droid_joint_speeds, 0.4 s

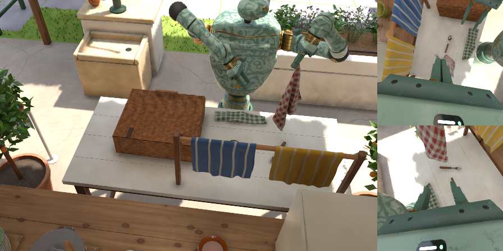R joints 151 23 -131 122 -39 19 151, 399 23 338, 19 66 -73, 98 -20 8, 50. L joints 115 45 -55 91 161 -138 19, 454 217 516, 28 -39 -88, -96 -4 -29, 2. Torso joints 360. Base. Camera 1771 -70 1474, -67 -10 -73, -14 99 0

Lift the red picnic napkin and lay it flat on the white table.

[0.01, 0.00, 0.00, 0.00, 0.00, 0.00, 0.00, 0.55, 0.08, 0.01, -0.10, -0.02, 0.01, 0.02, -0.73, 0.97, -0.001, 0.000, 0.000, 0.000]
